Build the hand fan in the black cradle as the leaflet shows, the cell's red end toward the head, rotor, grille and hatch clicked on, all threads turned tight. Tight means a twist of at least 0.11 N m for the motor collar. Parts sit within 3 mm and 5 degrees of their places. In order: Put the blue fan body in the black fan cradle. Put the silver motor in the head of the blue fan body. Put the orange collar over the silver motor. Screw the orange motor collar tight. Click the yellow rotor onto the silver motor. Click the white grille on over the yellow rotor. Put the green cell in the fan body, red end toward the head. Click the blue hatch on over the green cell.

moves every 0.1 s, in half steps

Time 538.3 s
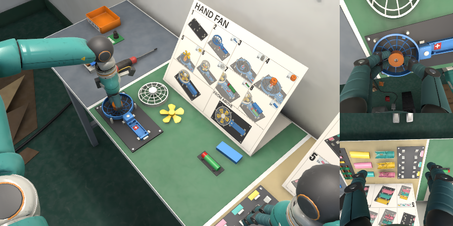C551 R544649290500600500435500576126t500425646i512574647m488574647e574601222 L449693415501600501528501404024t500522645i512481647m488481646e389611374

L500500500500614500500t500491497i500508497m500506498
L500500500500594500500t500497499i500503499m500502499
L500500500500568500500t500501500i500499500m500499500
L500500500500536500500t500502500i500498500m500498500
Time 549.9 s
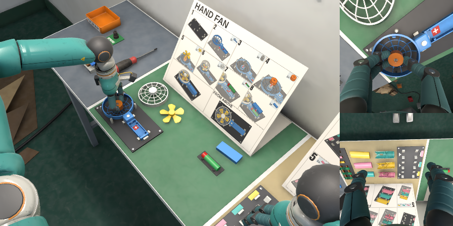C551 R544649290500600500435500576126t500425646i512574647m488574647e574601222 L449694415502600501499501400025t500521645i512480647m488480646e389611374

L500500500500536502500
L500500500500536500500
L498500500500536500500
L498500500500528500500
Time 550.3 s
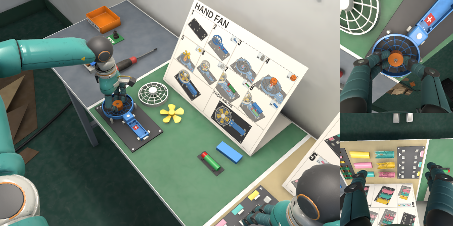C551 R544649290500600500435500576126t500425646i512574647m488574647e574601222 L449694415502600501473501404024t500521645i512479647m488480646e389611374

L500500500500520500500
L500500500500500500500
hold
hold
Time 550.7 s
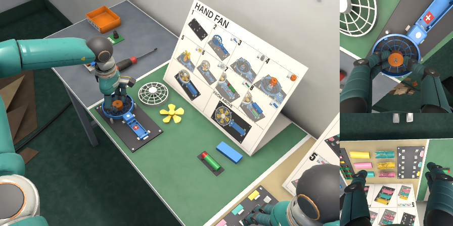C551 R544649290500600500435500576126t500425646i512574647m488574647e574601222 L449694415502600501472501404024t500521645i512480647m488480646e389611374

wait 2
Lt500489496i500510496m500507498
L500502500t500495498i500505498m500503499
Lt500501500i500499500m500499500
L500500500t500502500i500498500m500498500
Lt500503500i500497500m500497500
L500498500t500504500i500496500m500496500
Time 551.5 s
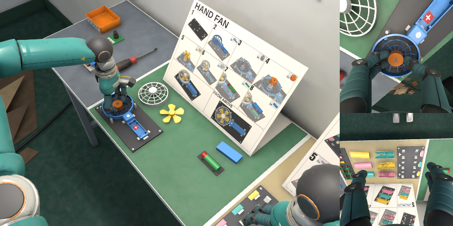C551 R544649290500600500435500576126t500425646i512574647m488574647e574601222 L449694415502600501471501404030t500524645i512477647m488478646e389611374

Lt500504500i500496500m500496500
L500494500t500501500i500499500m500499500
L502480500500496500500t500499500i500501500
L506466499500492500500
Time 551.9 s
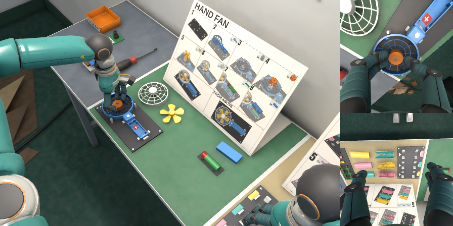C551 R544649290500600500435500576126t500425646i512574647m488574647e574601222 L449691415502600501473501404034t500526645i512475647m488476646e389611374

L522464497500476500500
L542472494500458500500
L557482492500440500500
L565486491498426500500
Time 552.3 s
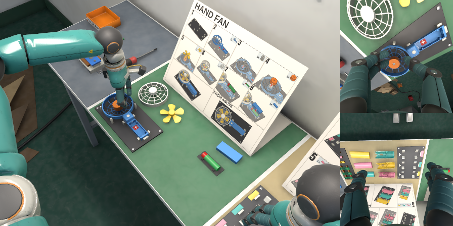C551 R544649290500600500435500576126t500425646i512574647m488574647e574601222 L457685414501600501501501400033t500525645i512476647m488476646e393611375

L567490491498416500500
L565494491500414500500e553502517
L561496492500414500500e553502515
L561496492500412500500e552504513
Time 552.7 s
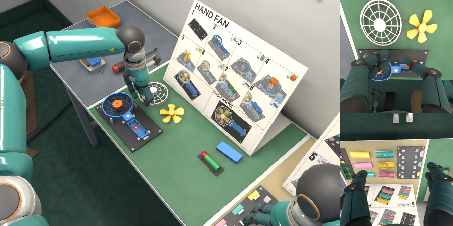C551 R544649290500600500435500576126t500425646i512574647m488574647e574601222 L473684411500600501565501424033t500525645i512476647m488476646e404612379

L563500491500412500500e554504511
L565500491500414500500e558500508
L567504491500420498500
L569506491500426498500
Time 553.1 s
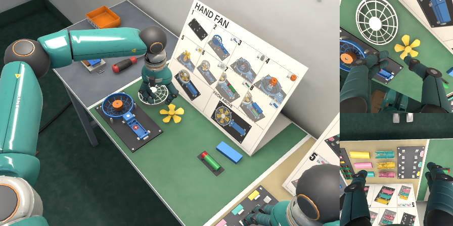C551 R544649290500600500435500576126t500425646i512574647m488574647e574602222 L487684410500600500597500476033t500525645i512476647m488476646e416613381

L555514492500446500500
L538520495500470500500
L518518498500488500500
L506510499
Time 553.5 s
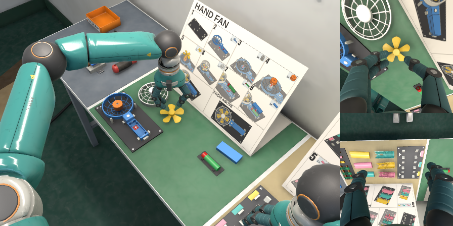C551 R544649290500600500435500576126t500425646i512574647m488574647e574601222 L494688408499600500600501496033t500525645i512476647m488476646e425615382

hold
hold
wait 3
L500510500
L500520500500498500500
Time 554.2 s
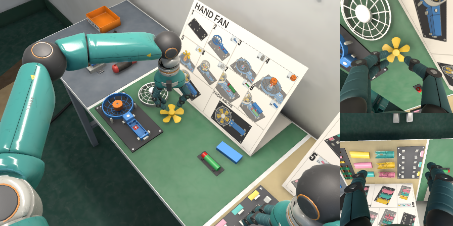C551 R544649290500600500435500576126t500425646i512574647m488574647e574601222 L494688408500600500600500496033t500525645i512476647m488476646e425615382

L500528500
L500532500t500496500i500505500m500503500
L502532500t500495500m500504500
L502526500i500505500m500504500
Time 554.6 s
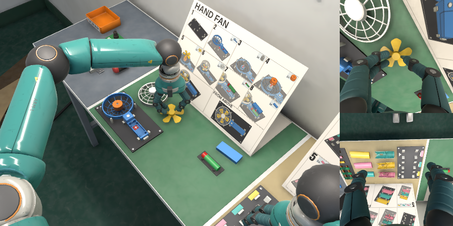C551 R544649290500600500435500576126t500425646i512574647m488574647e574601222 L494695408500600500600500497027t500523645i512479647m488478646e426618382

L500518500t500495500i500506500m500504500
L500508500t500495500i500505500m500504500
Lt500495500i500506500m500504500
L500502500t500495500i500506500m500504500
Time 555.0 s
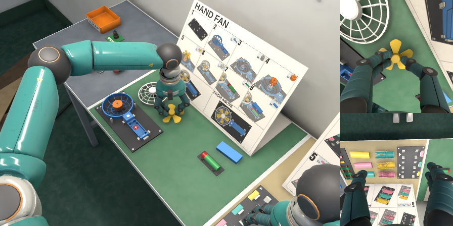C551 R544649290500600500435500576126t500425646i512574647m488574647e574601222 L494697408500600500600500497017t500517645i512484647m488482646e426619383

Lt500495500i500506500m500504500
Lt500501500i500500499m500501500
Lt500496498i500504498m500502499
Lt500492496i500507497m500505498
Lt500488495i500510496m500507497
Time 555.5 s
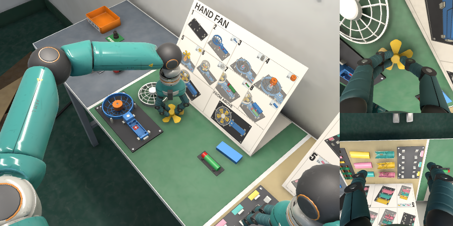C551 R544649290500600500435500576126t500425646i512574647m488574647e574601222 L494697408500600500600500497014t500516645i512486647m488484646e426619383

Li500509497
Lt500490496
hold
L498496500
